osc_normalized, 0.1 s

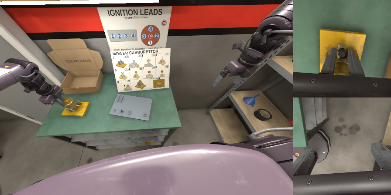R 390 -473 267, 0 0 -100, 0 -100 0, 110. L 559 465 81, 0 0 -100, 98 -21 0, 21. Base. Camera 127 -13 632, 56 -11 -82, -18 -98 0

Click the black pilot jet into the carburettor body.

[0.000, 0.000, 0.000, 0.000, 0.000, 0.000, -1.00, -0.002, 0.002, 0.026, 0.000, 0.000, 0.000, 0.61, 0.000, 0.000, 0.000]
